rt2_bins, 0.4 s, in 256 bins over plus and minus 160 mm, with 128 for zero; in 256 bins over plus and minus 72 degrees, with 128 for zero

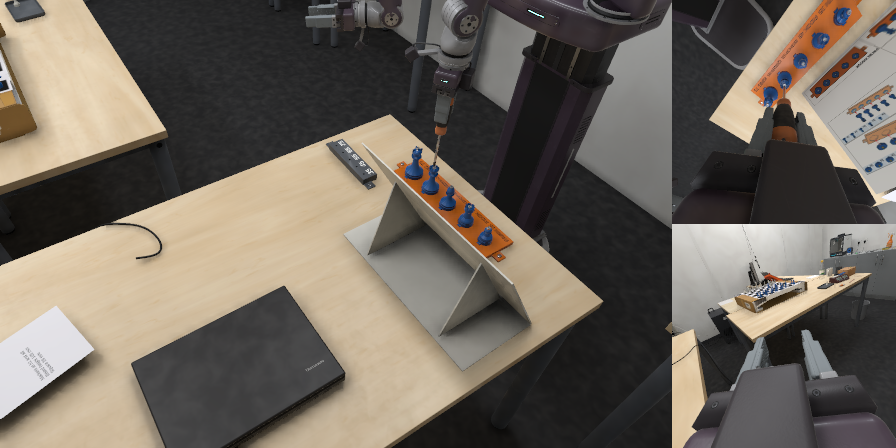R 417 -456 254, 79 -60 -9, -61 -80 0, 50. L 386 80 250, 0 0 -100, 85 53 0, 30. Base. Camera 1100 761 942, -36 -56 -75, -85 53 0

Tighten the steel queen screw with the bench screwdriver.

0 128 128 128 128 128 128 120 128 129 120 128 128 95 178 128 128 128
